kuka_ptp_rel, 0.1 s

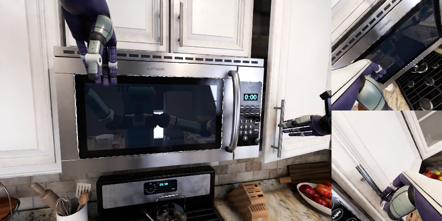R joints 29 73 11 92 57 -56 89, 557 -581 1560, 86 39 -34, 42 -91 0, 6, tips 15 39 121, 21 60 122, 3 60 123, -12 55 120, -28 58 108. L joints 143 28 -84 91 104 -103 65, 395 49 1706, 0 0 -100, -100 0 0, 93, tips 15 10 122, 21 -103 119, 4 -105 123, -13 -106 119, -28 -101 98. Torso joints 690. Camera 117 -18 1665, 98 -18 -9, -18 -98 0

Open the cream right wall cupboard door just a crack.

R: PTP_REL {A1 -2.67, A2 -0.59, A3 4.20, A4 0.30, A5 1.87, A6 -1.39, A7 -2.47}
R: GRIP(0.0)
R: SET_thumb({thumb_x -0.9, thumb_y -4.3, thumb_z 2.2})
R: SET_index({index_x 0.1, index_y 2.7, index_z 1.0})
R: SET_middle({middle_x 0.1, middle_y 2.5, middle_z 1.4})
